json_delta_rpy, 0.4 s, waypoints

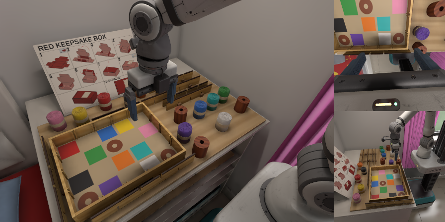R 445 179 258, 0 0 -100, 0 -100 0, 110. Base. Camera 138 396 593, 55 -48 -68, -62 -78 5

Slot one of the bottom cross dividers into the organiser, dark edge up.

{"arm": {"rotation": {"roll": 0.0, "pitch": -0.1, "yaw": 0.0}}, "base": {"forward": 36.5, "left": 2.2, "turn_left": -3.6}}
